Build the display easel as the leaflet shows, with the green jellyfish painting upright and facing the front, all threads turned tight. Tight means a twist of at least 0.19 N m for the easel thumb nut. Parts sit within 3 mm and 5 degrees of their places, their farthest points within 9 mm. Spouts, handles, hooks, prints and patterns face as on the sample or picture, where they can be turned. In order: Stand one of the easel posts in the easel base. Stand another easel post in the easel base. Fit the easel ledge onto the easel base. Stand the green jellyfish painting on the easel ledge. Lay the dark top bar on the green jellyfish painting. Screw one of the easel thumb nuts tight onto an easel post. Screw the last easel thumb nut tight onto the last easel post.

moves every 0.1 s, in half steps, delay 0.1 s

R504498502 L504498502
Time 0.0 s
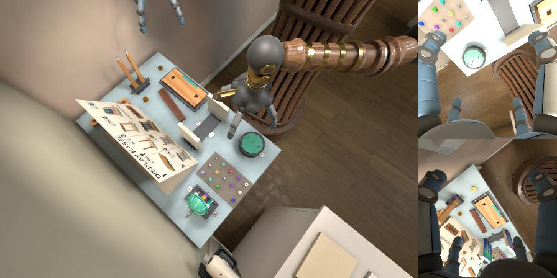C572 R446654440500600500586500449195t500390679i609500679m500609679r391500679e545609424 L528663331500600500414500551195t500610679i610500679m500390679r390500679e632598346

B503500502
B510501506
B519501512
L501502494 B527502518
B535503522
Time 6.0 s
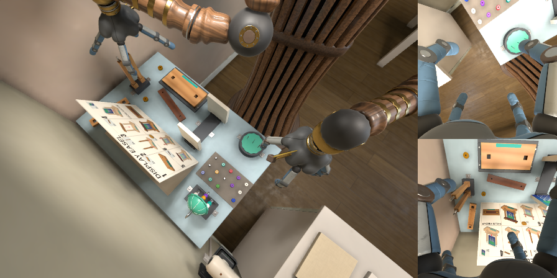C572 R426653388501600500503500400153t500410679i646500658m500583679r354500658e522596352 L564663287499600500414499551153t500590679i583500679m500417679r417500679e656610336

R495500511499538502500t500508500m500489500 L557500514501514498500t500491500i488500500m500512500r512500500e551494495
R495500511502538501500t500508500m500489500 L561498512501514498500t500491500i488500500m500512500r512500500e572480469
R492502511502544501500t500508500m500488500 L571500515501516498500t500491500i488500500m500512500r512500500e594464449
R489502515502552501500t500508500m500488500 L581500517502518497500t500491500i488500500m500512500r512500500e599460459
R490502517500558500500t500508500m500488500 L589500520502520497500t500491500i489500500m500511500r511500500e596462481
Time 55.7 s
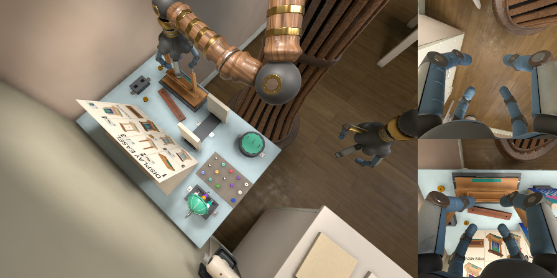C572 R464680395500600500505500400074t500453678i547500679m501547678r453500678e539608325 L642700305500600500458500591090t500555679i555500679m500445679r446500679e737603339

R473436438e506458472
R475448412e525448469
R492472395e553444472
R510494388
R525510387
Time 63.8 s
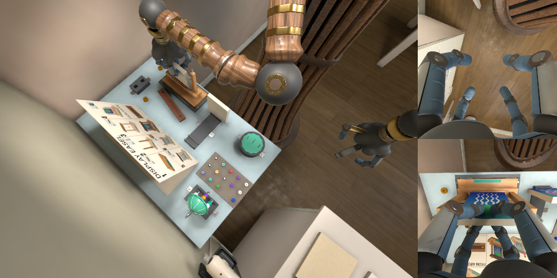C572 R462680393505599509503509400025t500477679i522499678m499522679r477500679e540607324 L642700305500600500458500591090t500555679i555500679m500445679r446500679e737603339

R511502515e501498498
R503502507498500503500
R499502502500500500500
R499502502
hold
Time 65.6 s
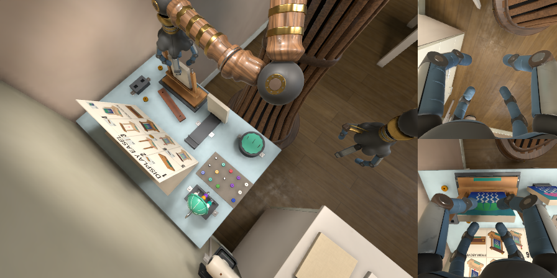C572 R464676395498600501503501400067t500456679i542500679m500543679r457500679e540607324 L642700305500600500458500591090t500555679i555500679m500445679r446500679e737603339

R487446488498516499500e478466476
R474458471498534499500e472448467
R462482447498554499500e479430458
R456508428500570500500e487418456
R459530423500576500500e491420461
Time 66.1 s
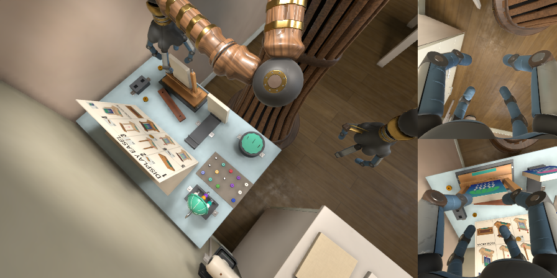C572 R459665388499600501478500402087t500447679i553500679m500553679r447500679e535596317 L642700306500600500458500591090t500555679i555500679m500445679r446500679e737603339

R467544426499578502500e492430470
R477556436499580502500e491444479
R484566444499580502500e489456485
R496580455499580502500e484468491
R505590462497578500500e482480494
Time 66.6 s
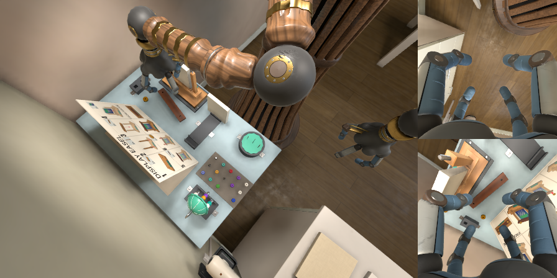C572 R451678369500600501418500443087t500447679i554500679m500553679r447500679e531578309 L642700305500600500458500591090t500555679i555500679m500445679r446500679e737603339

R511598468497574500500e478492499
R513602475499568502500e478504504
R515592483500556500500e478512506
R510578490500540500500e480518508
R505560496499522502500e486522509
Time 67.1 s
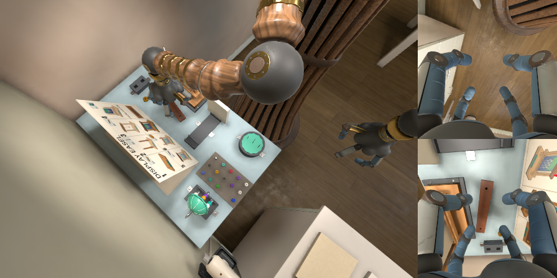C572 R454704360500600500400500506087t500447679i554500679m500553679r447500679e524577310 L642700305500600500458500591090t500555679i555500679m500445679r446500679e737603339

R503542500
R500520503
hold
R499500502
hold
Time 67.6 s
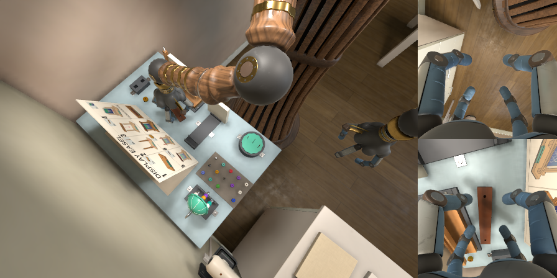C572 R455714360500600500401500516087t500447679i554500679m500553679r447500679e523581311 L642700305500600500458500591090t500555679i555500679m500445679r446500679e737603339

R499502502
R499520502
R500540500e509538514
R498548499e521556522
R497548500e515550521
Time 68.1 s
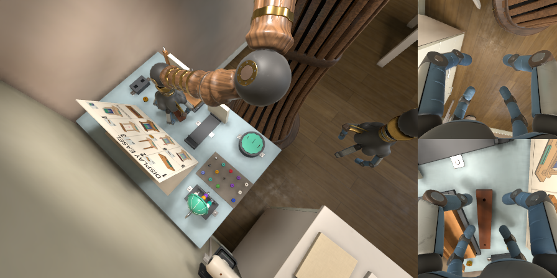C572 R455720359500600500401500516087t500447679i554500679m500553679r447500679e523585313 L642700305500600500458500591090t500555679i555500679m500445679r446500679e737603339

R500542503e501534516
R500536503e496524512
R499520502e497512508
Re498504503
hold
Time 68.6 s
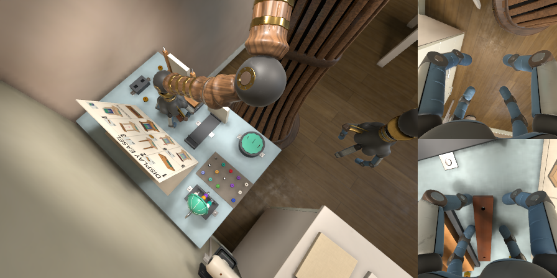C572 R455729359500600500401500516087t500447679i554500679m500553679r447500679e525594317 L642700305500600500458500591090t500555679i555500679m500445679r446500679e737603339

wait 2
Rt500503500i496500500m500498500r503500500
Rt500505500i494500500m500495500r505500500
Rt500505500
Rt500505500i494500500m500495500r505500500
Rt500505500i494500500m500495500r505500500
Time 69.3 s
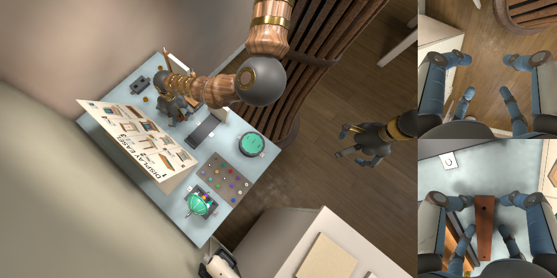C572 R455729359500600500401500516078t500452679i548500679m500549679r451500679e525594317 L642700305500600500458500591090t500555679i555500679m500445679r446500679e737603339

Rt500505500i494500500m500495500r505500500
Rt500505500i494500500m500495500r505500500
Rt500505500i494500500m500495500r505500500
Rt500505500i494500500m500495500r505500500
Rt500505500i494500499m500495500r501500500
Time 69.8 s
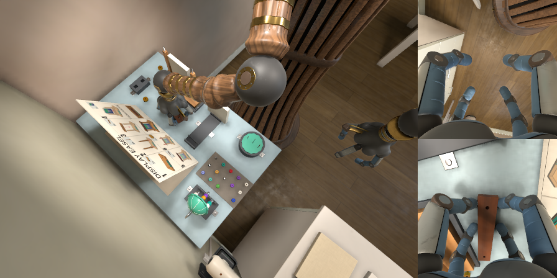C572 R455729359500600500401500516063t500460679i540500679m500542679r457500679e525594317 L642700305500600500458500591090t500555679i555500679m500445679r446500679e737603339

Rt500505500i499500499m500495500
Rt500499500m500495500
Rm500495500
Rt500503499i496499499m500499499r503500499
Rt500508498i492500498m500496498r508500498
Rt500511496i488500496m500492496r512501496
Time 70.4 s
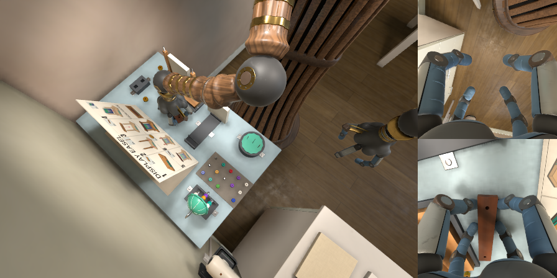C572 R455729359500600500401500516055t500462679i539500679m500536679r458499679e525594317 L642700305500600500458500591090t500555679i555500679m500445679r446500679e737603339

Ri487499496m500489496r512501496
Ri488497496
Rm499489496r508501497
Ri488496495
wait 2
R499490502e500490500 L499488502e498492496
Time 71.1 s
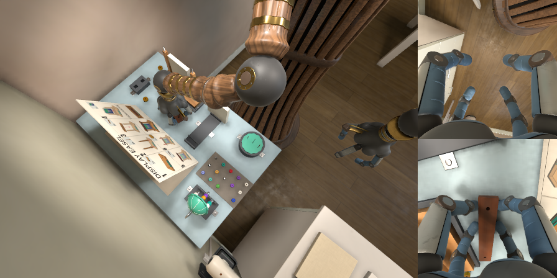C572 R455729359500600500401500516051t500465678i537502679m500535678r462499678e525594317 L642700305500600500458500591090t500555679i555500679m500445679r446500679e737603339

R499472502e500474500 L499470502e498476496
R499458502e500460500 L499458504e498464496
R500458503e500458500 L499458504e497462498
R500466503e498464503 L500466503e497464498
R499482502i488495495r508503497e498480503 L499480502e495480496
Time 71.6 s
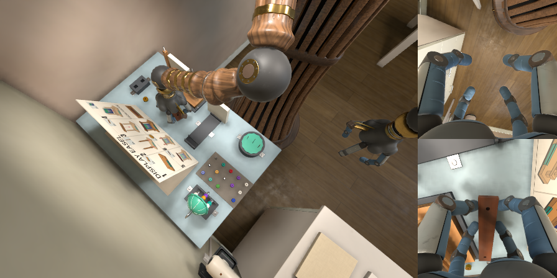C572 R455721359500600500401500516051t500465678i537502679m500535678r462499678e525587317 L642693306500600500458500591090t500555679i555500679m500445679r446500679e737596339

Re499496502
hold
hold
hold
R504478505
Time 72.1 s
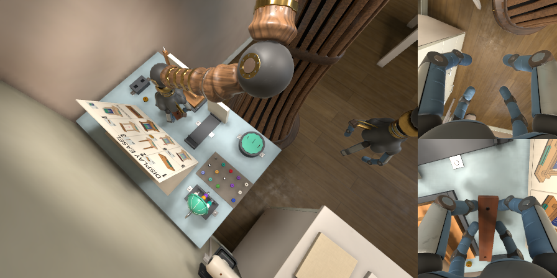C572 R455719359500600500401500516051t500465678i537502678m501535678r462499678e525584317 L642690305500600500458500591090t500555679i555500679m500445679r446500679e737593339

R507456507501500498500
R510436510501496498500i488494496m498490496
R512422511500494500500
R515408511500492500500e525448476
R518398513500490500500e522442476
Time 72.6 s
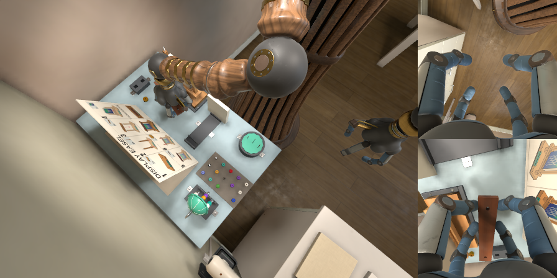C572 R457706360500600500401500513051t500465678i537501679m501535678r462499678e529578313 L642690305500600500458500591090t500555679i555500679m500445679r446500679e737593339

R521396515501488498500e530446480
R525398520501486498500e533448482
R533402529501488498500
R539410538501490498500
R542428541500490497500
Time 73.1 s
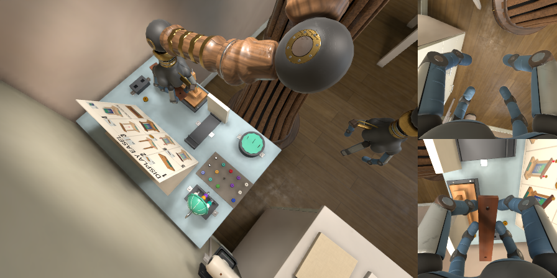C572 R464678365500600500400500502051t500465678i537501679m501535678r462499678e538563308 L642690305500600500458500591090t500555679i555500679m500445679r446500679e737593339

R541446542498492499500
R533462536500496500500
R523476526501498498500
R511488513e501490498
R502498507e500492497
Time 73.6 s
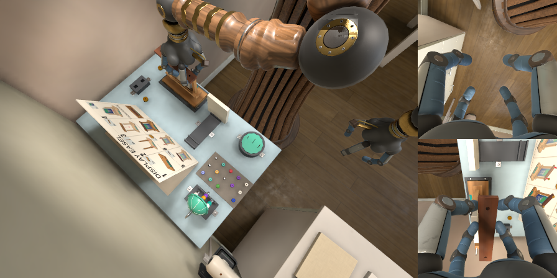C572 R474664374500600500400500496051t500465678i537501679m501535678r462499678e545560307 L642690305500600500458500591090t500555679i555500679m500445679r446500679e737593339

hold
R498500503i488493495m497490496
R498498506
R500500517500498500500
R499502532500496500500
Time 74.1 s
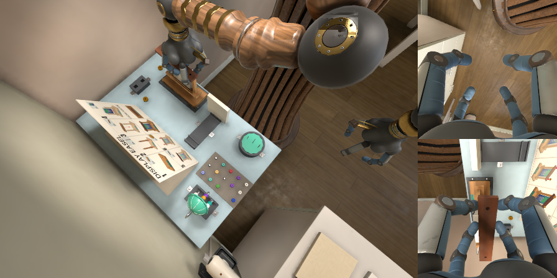C572 R475664374500600500400500496051t500464678i537501679m501535678r462499678e544559307 L642690305500600500458500591090t500555679i555500679m500445679r446500679e737593339

R499502539
R499500539500498500500
R500502537500496500500
R499506532
R500512520
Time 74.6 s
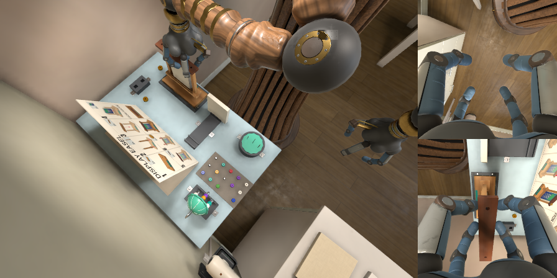C572 R475664383500600500400500493051t500464678i537501679m501535678r462499678e540566309 L642690305500600500458500591090t500555679i555500679m500445679r446500679e737593339

R500516510
R498518503
R499516502e500500500
hold
Rt501508498m496490496
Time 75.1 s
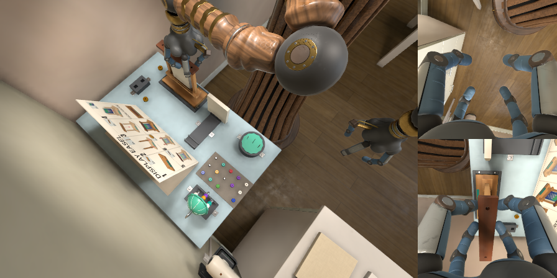C572 R475668385500600500400500493051t500464678i537501679m501535678r462499678e539569310 L642690305500600500458500591090t500555679i555500679m500445679r446500679e737593339

hold
hold
R499506504
R501514506
R501516506
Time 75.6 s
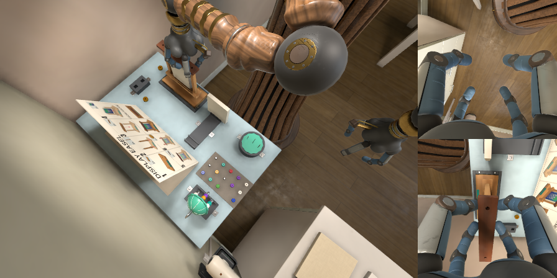C572 R475669385500600500400500493051t500464679i537500679m500535678r462499678e539570310 L642690305500600500458500591090t500555679i555500679m500445679r446500679e737593339

R499514504
R500514503
R500514503
R499510504
R501510506
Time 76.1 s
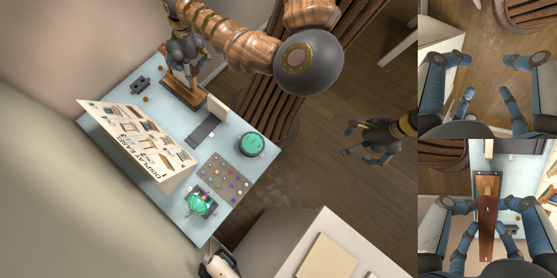C572 R475673386500600500400500492051t500464679i537500678m501534677r462499678e539572311 L642690305500600500458500591090t500555679i555500679m500445679r446500679e737593339

R499510504500500500500t501509496m495492497r507503498
R499510504
hold
hold
R498504503502500497500
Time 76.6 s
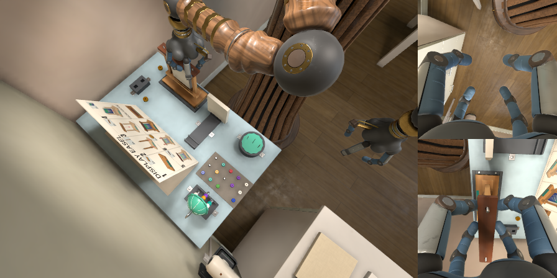C572 R475673386500600500400499492051t500464679i537500678m501534677r462499678e539573311 L642690305500600500458500591090t500555679i555500679m500445679r446500679e737593339

R496498502505500494500
R496496502506500492500
R496494502505500494500
R497494500504500495500
R499496502
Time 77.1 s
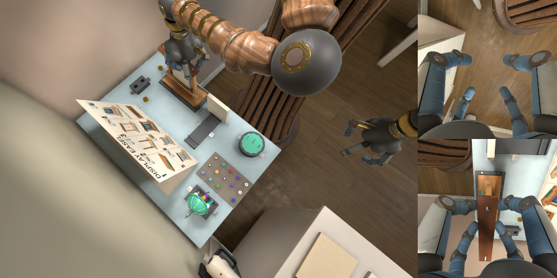C572 R475672386504600503400504492051t500464679i537500678m500535678r462499678e538571311 L642690305500600500458500591090t500555679i555500679m500445679r446500679e737593339

hold
hold
R499498502498500503500
R499498502496500505500
R500498500496500505500
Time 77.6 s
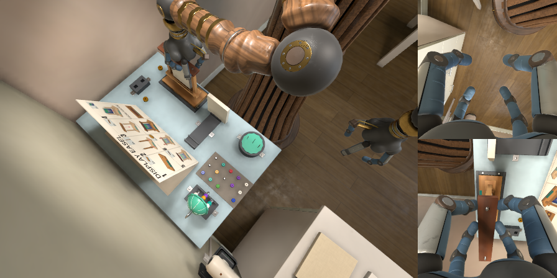C572 R475672386504600503400505492051t500464679i537500678m500535678r462499678e538571310 L642690305500600500458500591090t500555679i555500679m500445679r446500679e737593339

R500500500496500505500
hold
R499504504
R499508504
R498510503
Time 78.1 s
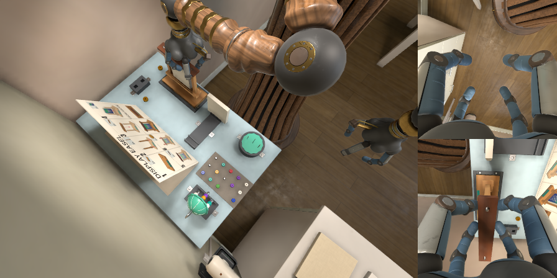C572 R475672385501600501400501492051t500464679i537500678m500535678r462499678e539571311 L642690305500600500458500591090t500555679i555500679m500445679r446500679e737593339

R499510504
R501508506
R501506506
R499502504
hold
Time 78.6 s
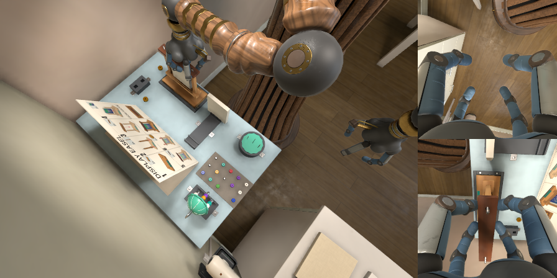C572 R475674386501600501400501492051t500464679i537500678m500535678r462499678e539573311 L642690305500600500458500591090t500555679i555500679m500445679r446500679e737593339

hold
Rt500505498i494497498m497496498r504502498
R498500503t500499500i499500500m500499500r501500500
Ri501500500m500501500r499500500
Rt500498500i502499500m500502500r498500500
Rt500498500i502499500m499502500r497501500
Rt500497500i503499500m499503500r497501500
Rt500491500i508499500m499508500r492501500
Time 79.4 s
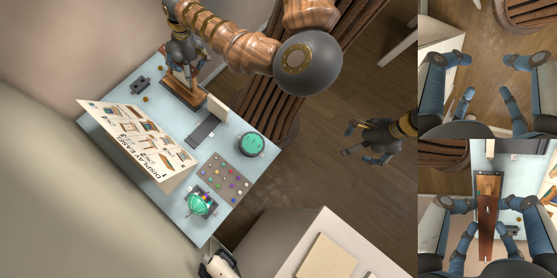C572 R475674386501600501400501492057t500461679i539501679m500537678r459498678e539573311 L642690305500600500458500591090t500555679i555500679m500445679r446500679e737593339

R500496503i508499500m500508501
R500480503t500495500i505500500r496501500e500482493
R498462503r500501500e498474489
R496448505m500502500e498472489
R493442512500496500500e493478493
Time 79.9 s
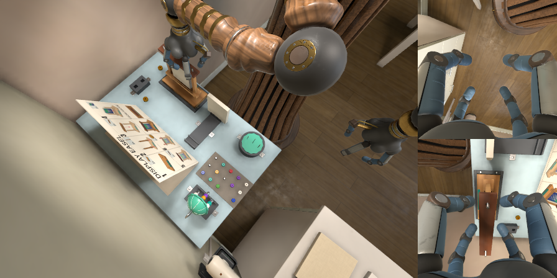C572 R475668386501600501400501492072t500453679i547500679m500545679r453500678e539570310 L642690305500600500458500591090t500555679i555500679m500445679r446500679e737593339

R477450535500484500500e470508503
R460464562500474500500
R444480583498464499500
R436492595498458499500
R434504601498454499500e403596565
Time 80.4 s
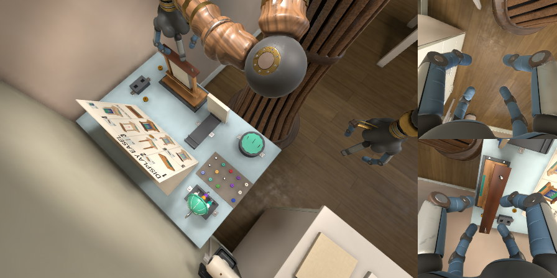C572 R466658400501600501405501469074t500453679i547500679m500546679r454500678e527578314 L642690305500600500458500591090t500555679i555500679m500445679r446500679e737593339

R435508599499452502500e410592576
R435516596499448502500e423592585
R436526592499444502500e433582589
R437544583499442502500e431550574
R438562569499442502500e452542566
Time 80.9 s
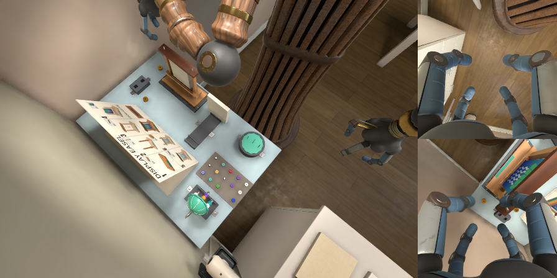C572 R448662425501600501431501428074t500453679i547500679m500546679r454500678e503603336 L642690305500600500458500591090t500555679i555500679m500445679r446500679e737593339

R442582542500442503500e491552560
R451598519500444503500e521556553
R459606502499448504500e533550544
R465608494499454504500e536544539
R469608488500460503500e533538536
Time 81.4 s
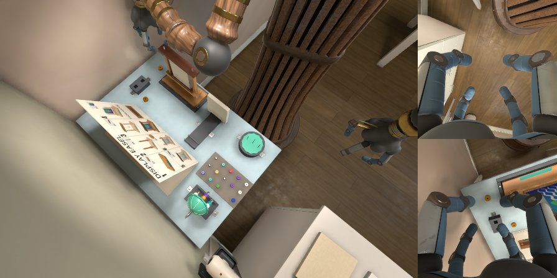C572 R434687433501600500477500403074t500453679i547500679m500546679r454500678e499617353 L642690305500600500458500591090t500555679i555500679m500445679r446500679e737593339

R472608484500464503500
R479598485499472504500e538536540
R488584486499480504500e532530531
R495564489499488504500e520516517
R499544492
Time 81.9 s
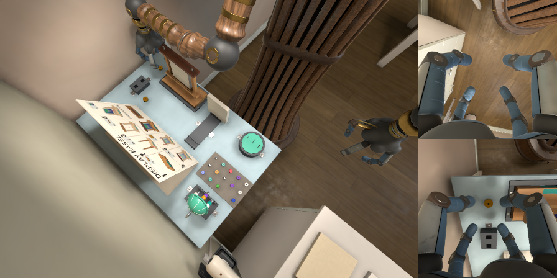C572 R429713430501600500504500400074t500453679i547500679m500546679r454500678e507627364 L642690306500600500458500591090t500555679i555500679m500445679r446500679e737593339

R500522497
hold
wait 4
R502500501
hold
hold
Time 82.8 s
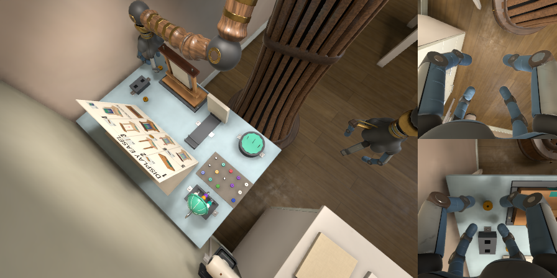C572 R429718429499600500505500400074t500453679i547500679m500546679r454500678e508628365 L642690305500600500458500591090t500555679i555500679m500445679r446500679e737593339

hold
R502514501t500506499i495500500m500495500r505500500
R502530501t500512499i489500500m500489500r510500500
R503536502t500512500i488500500m500489500r511500500
R502534501t500507500i493500500m500493500r507500500
R500532500t500502499i495500498m500495498r505500498e495502506
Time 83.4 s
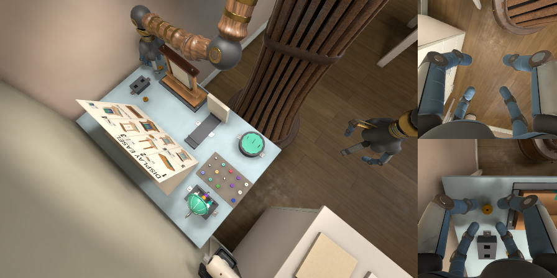C572 R429723429500600500505500400055t500463678i538500679m500538679r462500679e509629367 L642690305500600500458500591090t500555679i555500679m500445679r446500679e737593339

R499528502500500500500t500501500i498500500m500498500r501500500e492500504
R502516501i499500500
Rt500503499i496500499m500496499r504500499
Rt500506498i491500497m500491497r509500497
Rt500502501i498500501m500498501r503500501
